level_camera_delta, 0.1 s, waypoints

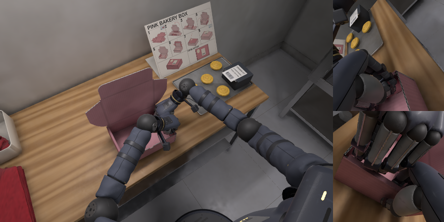R -15 888 501, -10 99 -6, -87 -12 -48, 4, tips 14 36 124, 16 54 124, 4 56 124, -13 57 121, -30 57 109. L 15 844 427, -5 99 11, -83 2 -55, 0, tips 14 -40 124, 21 -50 125, 4 -47 123, -12 -51 122, -27 -53 109. Base. Camera 1728, 0 84 54, 100 0 0

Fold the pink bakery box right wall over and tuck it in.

R496502501500500500497t504527488i503484493m501497499r500499499l501498499 L494515497498500501501t501496499i500501500m500497502l500499500 B500500500
